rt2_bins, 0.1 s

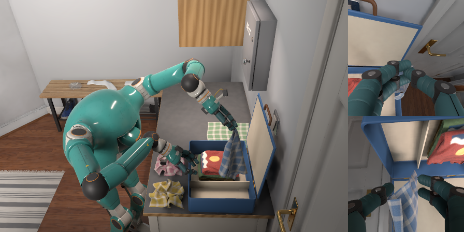R 521 -29 213, 65 35 -67, -47 88 1, 36, tips 0 -27 145, 12 26 147, -12 26 147. L 650 48 434, 75 5 -66, 32 -90 30, 0, tips 0 4 144, 12 0 145, -12 2 144. Base. Camera 968 -861 1187, -44 68 -59, 86 51 -4

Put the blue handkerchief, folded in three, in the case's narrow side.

0 129 130 129 128 126 122 183 128 128 128 128 127 128 128 127 128 128 128 128 128 128 128 255 128 128 128 128 128 128 128 128 128 128 128 128
